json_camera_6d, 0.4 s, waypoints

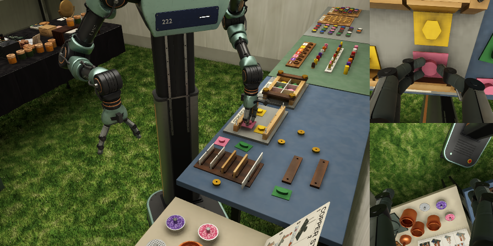R -232 66 1173, 4 83 55, 77 -37 51, 126, tips 0 -75 146, 12 74 147, -12 74 147. L 292 -10 1517, 5 81 58, -51 52 -69, 19, tips 0 17 145, 12 -18 146, -12 -19 146. Base. Camera 881, -4 -84 -55
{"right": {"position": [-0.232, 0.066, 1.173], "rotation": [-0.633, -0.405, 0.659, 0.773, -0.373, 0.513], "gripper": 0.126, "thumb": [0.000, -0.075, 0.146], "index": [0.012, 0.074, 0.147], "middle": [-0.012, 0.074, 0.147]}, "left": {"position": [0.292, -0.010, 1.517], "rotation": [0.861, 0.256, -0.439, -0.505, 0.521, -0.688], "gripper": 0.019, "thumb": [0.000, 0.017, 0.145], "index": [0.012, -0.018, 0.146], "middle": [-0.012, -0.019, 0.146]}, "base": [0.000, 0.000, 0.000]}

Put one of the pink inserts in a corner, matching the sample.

{"right": {"position": [-0.232, 0.066, 1.173], "rotation": [-0.633, -0.405, 0.660, 0.773, -0.373, 0.513], "gripper": 0.126, "thumb": [0.000, -0.075, 0.146], "index": [0.012, 0.074, 0.147], "middle": [-0.012, 0.074, 0.147]}, "left": {"position": [0.293, 0.001, 1.524], "rotation": [0.861, 0.255, -0.440, -0.505, 0.520, -0.689], "gripper": 0.003, "thumb": [0.000, 0.003, 0.139], "index": [0.012, -0.007, 0.142], "middle": [-0.012, -0.006, 0.141]}, "base": [0.000, 0.000, 0.000]}
